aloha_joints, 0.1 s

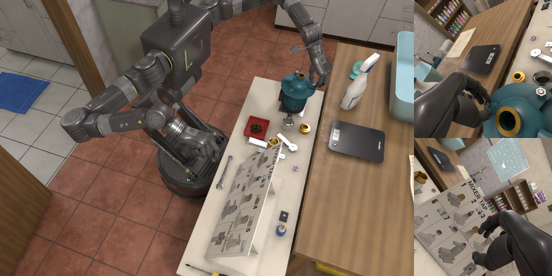R joints 109 106 -91 136 69 -51 9, 385 -392 1072, 43 -20 -88, 86 41 32, 35, tips 15 22 125, 24 72 126, 6 72 125, -10 40 66, -21 39 60. L joints 103 53 -103 96 83 -50 21, 560 230 976, 0 0 -100, -90 43 0, 15, tips 15 -31 125, 24 -61 126, 7 -61 126, -10 -42 59, -22 -41 54. Torso joints 285. Base. Camera 708 -831 1976, -33 46 -82, 85 53 -4
[1.793, 0.927, -1.794, 1.668, 1.447, -0.866, 0.371, 0.15, 0.015, -0.031, 0.125, 0.024, -0.061, 0.126, 0.007, -0.061, 0.126, -0.010, -0.042, 0.059, -0.022, -0.041, 0.054, 1.907, 1.846, -1.592, 2.375, 1.205, -0.883, 0.162, 0.37, 0.015, 0.022, 0.125, 0.024, 0.072, 0.126, 0.006, 0.072, 0.125, -0.010, 0.040, 0.066, -0.021, 0.039, 0.060, 0.285, 0.000, 0.000, 0.000]

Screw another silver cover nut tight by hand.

[1.861, 0.866, -1.870, 1.757, 1.161, -1.035, 1.020, 0.22, 0.015, -0.029, 0.124, 0.024, -0.065, 0.125, 0.007, -0.065, 0.125, -0.010, -0.039, 0.063, -0.021, -0.040, 0.057, 1.891, 1.845, -1.570, 2.374, 1.213, -0.883, 0.162, 0.37, 0.015, 0.021, 0.125, 0.024, 0.072, 0.126, 0.006, 0.071, 0.125, -0.010, 0.040, 0.066, -0.021, 0.039, 0.060, 0.283, 0.000, 0.000, 0.000]
